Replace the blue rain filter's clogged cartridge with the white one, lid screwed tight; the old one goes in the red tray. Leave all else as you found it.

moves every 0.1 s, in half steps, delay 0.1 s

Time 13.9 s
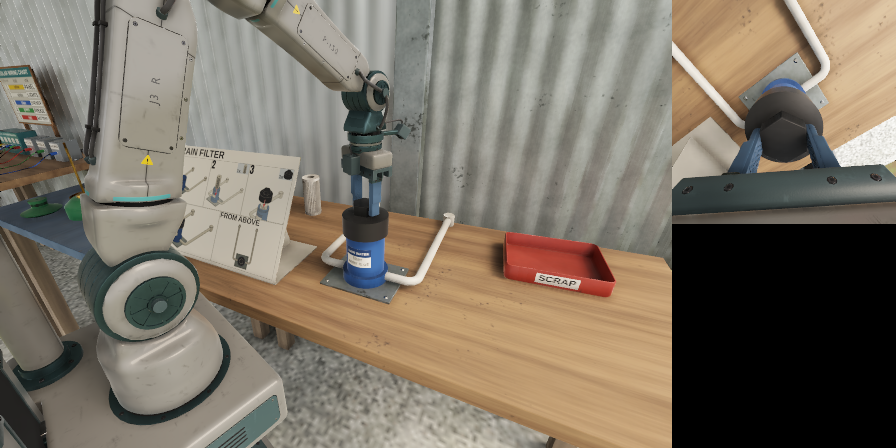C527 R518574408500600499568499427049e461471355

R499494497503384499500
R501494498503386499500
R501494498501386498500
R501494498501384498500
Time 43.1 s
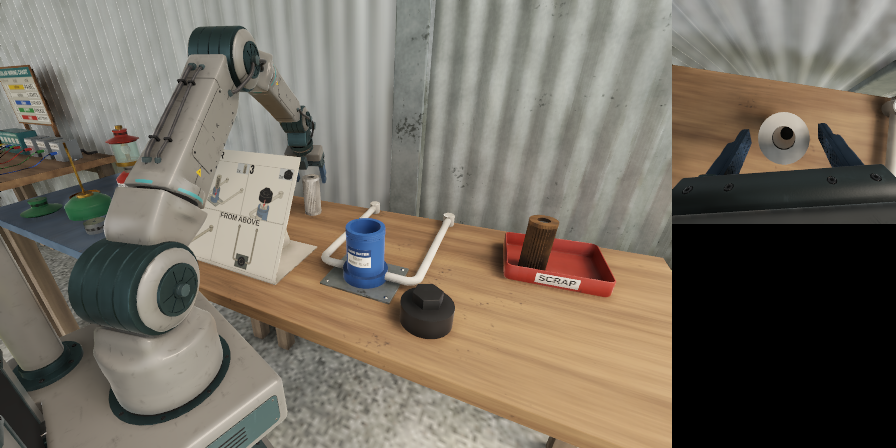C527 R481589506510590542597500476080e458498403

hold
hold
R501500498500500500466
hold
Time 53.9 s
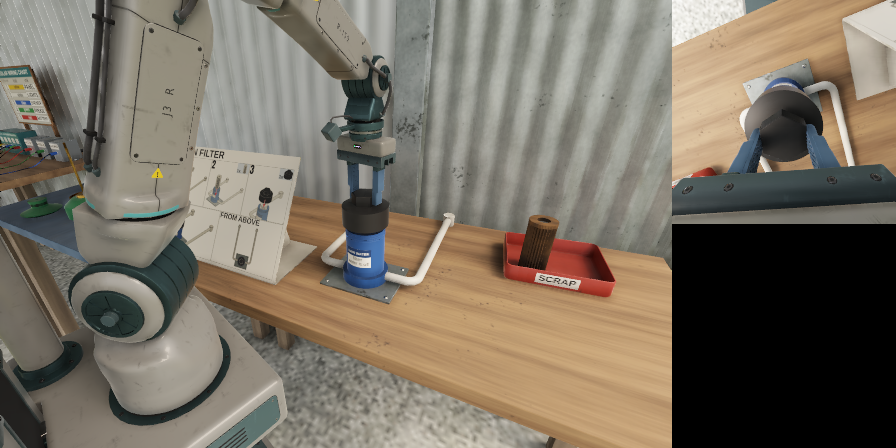C527 R518569407500600500427500568049e471472342

hold
R502504501
R503508504
R501510503
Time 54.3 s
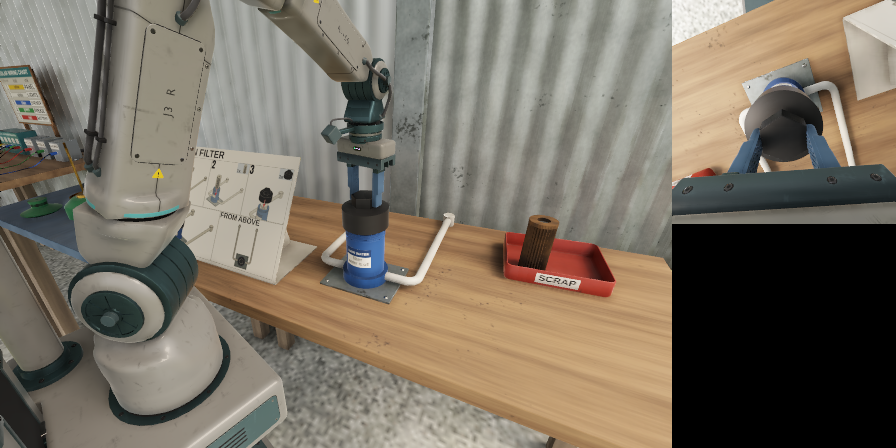C527 R518570408500600500427500568049e472473342

R499508502
R500510500
R500510500
R500506500
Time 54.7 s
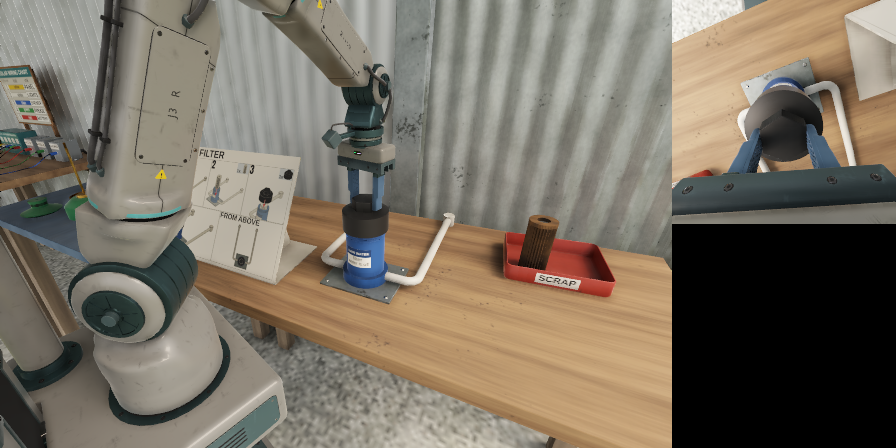C527 R518571408500600500427500568049e473473343

hold
hold
R501504498500528500500
R499504497500560500500
R499504497500590500500
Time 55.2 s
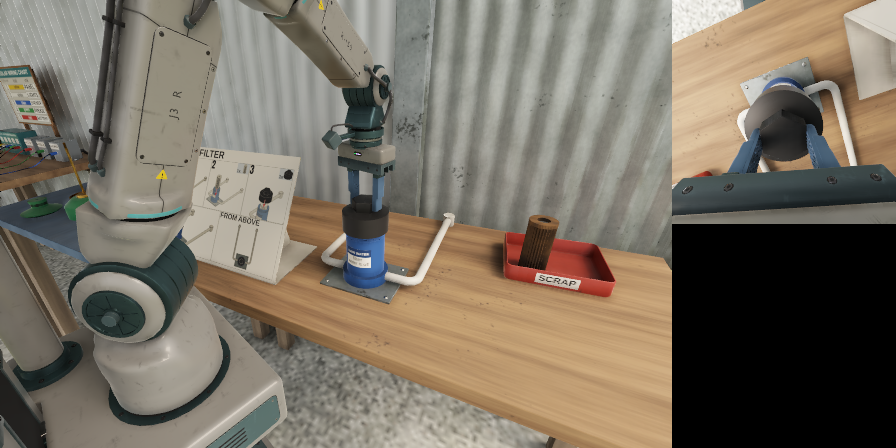C527 R518572408500600500436500577049e472473343

R499504497500608500500
R499504497499618502500
R499504497499620502500
R499504497501620503500
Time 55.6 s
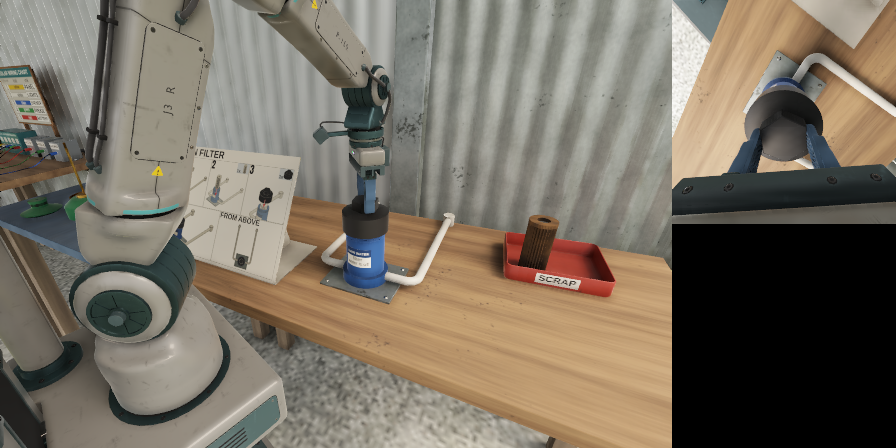C527 R518572408501600500505500600049e469472346

R499504497501620503500
R498504499501620503500
R498504499501620503500
R498504499501620503500
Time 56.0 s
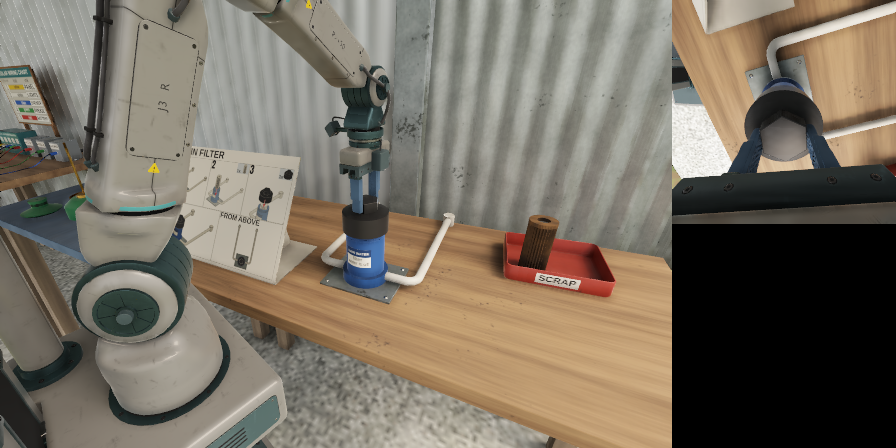C527 R518572407501600500577500564049e467472348

R500504500502620501500
R500504500502620501500
R500504500502620501500
R500504500504620502500
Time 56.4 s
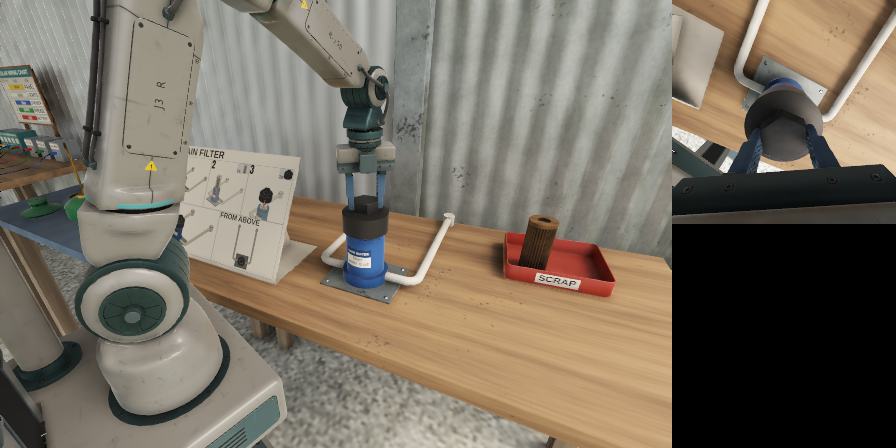C527 R518572407501600499599499486049e465471350

R502504501504620502500
R502502501504620502500
R503502499501620503500
R503502499503620504500
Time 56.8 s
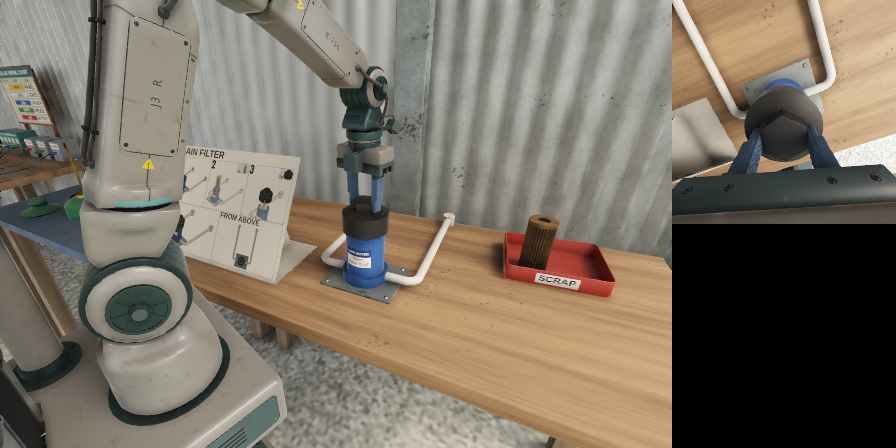C527 R517572408501600499556499417049e463471352

R503502499504620502500
R503502499504620502500
R503502499504620502500
R503502499502620501500
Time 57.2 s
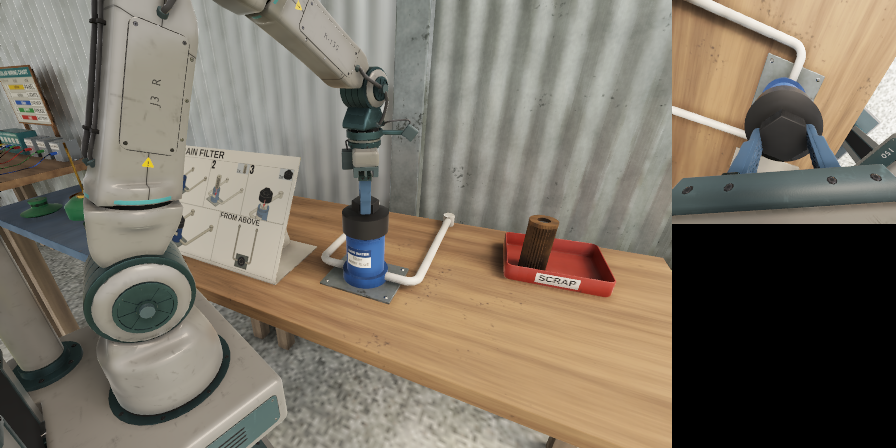C527 R517572408500600499477499403049e462471353

R504502497502622501500
R504502497502622501500
R502502496502620501500
R502502496502620501500
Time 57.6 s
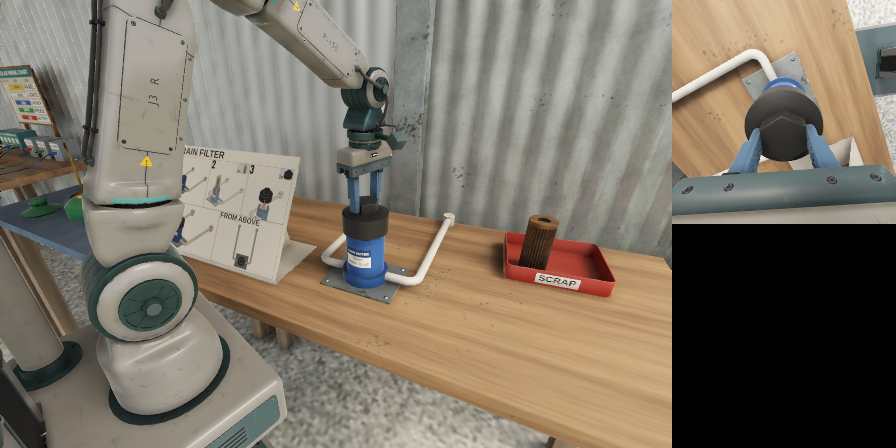C527 R518572408500600499412500452049e461471354

R502502496502620501500
R502502496501620503500
R500502496501614503500
R500502496501584503500
